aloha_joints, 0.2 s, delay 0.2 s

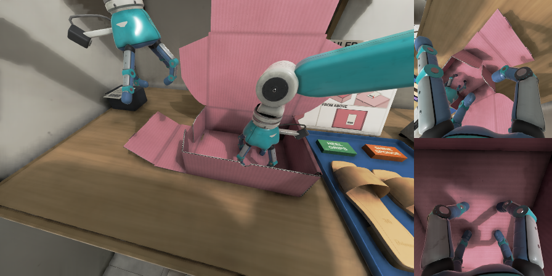R joints 70 21 -89 77 75 -68 -62, 441 -61 15, 0 0 -100, -70 72 0, 66, tips 0 -40 123, 39 0 123, 0 39 123, -40 0 123. L joints 93 59 -98 106 104 -59 -33, 442 191 205, -1 -18 -98, 3 98 -18, 43, tips 0 28 111, 95 0 109, 0 -28 111, -96 0 109. Torso joints 481. Base. Head 12 41. Camera 156 16 322, 74 15 -66, 20 -98 0
[1.624, 1.036, -1.712, 1.854, 1.816, -1.033, -0.569, 0.34, 0.000, 0.028, 0.111, 0.095, 0.000, 0.109, 0.000, -0.028, 0.111, -0.096, 0.000, 0.109, 1.219, 0.373, -1.556, 1.337, 1.311, -1.187, -1.080, 0.52, 0.000, -0.040, 0.123, 0.039, 0.000, 0.123, 0.000, 0.039, 0.123, -0.040, 0.000, 0.123, 0.481, 0.000, 0.000, 0.000, 0.202, 0.720]

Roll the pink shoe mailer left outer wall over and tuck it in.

[1.623, 1.031, -1.711, 1.842, 1.821, -1.036, -0.576, 0.72, 0.000, 0.057, 0.124, 0.080, 0.000, 0.120, 0.000, -0.059, 0.124, -0.079, 0.000, 0.120, 1.198, 0.350, -1.571, 1.298, 1.301, -1.167, -1.092, 0.58, 0.000, -0.039, 0.123, 0.035, 0.000, 0.125, 0.000, 0.047, 0.125, -0.049, 0.000, 0.126, 0.480, 0.000, 0.000, 0.000, 0.201, 0.720]
